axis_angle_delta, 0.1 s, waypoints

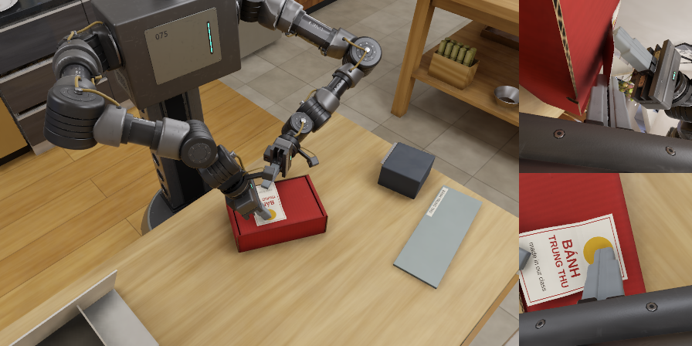R 600 -63 86, 23 42 -88, 93 -37 6, 0. L 526 -8 90, 49 -86 -16, 15 -9 98, 0. Base. Camera 1157 -429 938, -58 37 -73, 56 82 -3

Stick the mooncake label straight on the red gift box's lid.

right position: 0.1 0.0 -0.5; rotation: -0.80 0.59 -0.09 0.4; gripper: 0.1
left position: 0.0 0.1 0.1; rotation: -0.75 0.44 -0.50 0.2; gripper: 1.4
base: 0.0 0.0 0.0
